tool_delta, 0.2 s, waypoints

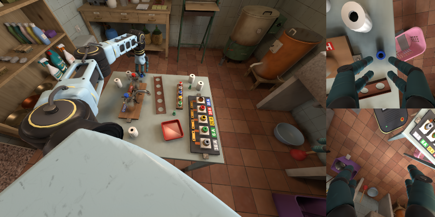R 455 293 20, 0 100 0, -54 0 84, 112, tips 19 -66 131, 19 66 131, -19 66 131, -19 -66 131. L -140 500 629, 0 100 0, 25 0 97, 31, tips 19 24 131, 19 -24 131, -19 -24 131, -19 24 131. Base. Head 35 57. Camera 548, 0 84 54, 100 0 0

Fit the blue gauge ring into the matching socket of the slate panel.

R500499500499500499500 L499499517500500501499t500501500i500500500m500500500r500500500 B501500500
